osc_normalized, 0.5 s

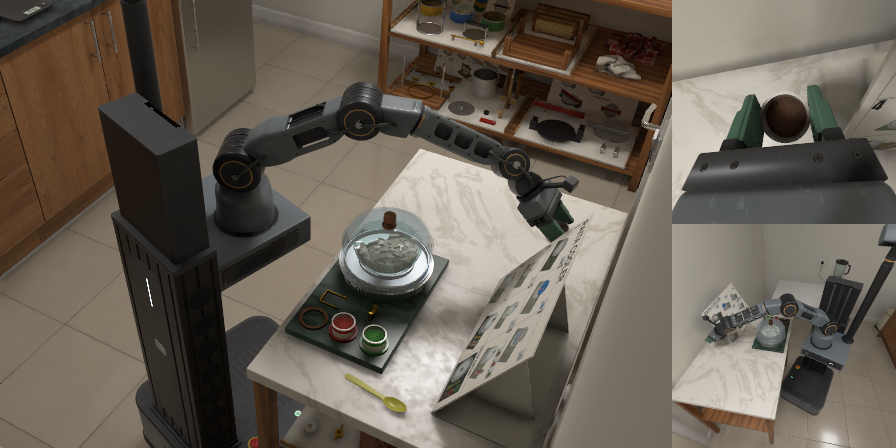R 484 -591 150, 25 -69 -68, -94 -33 -1, 49. Base. Camera -742 -1157 1222, 52 55 -65, 74 -68 2

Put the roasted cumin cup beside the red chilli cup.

[-0.500, 0.279, 0.368, 0.004, -0.001, -0.288, 0.18, 0.000, 0.000, 0.000]
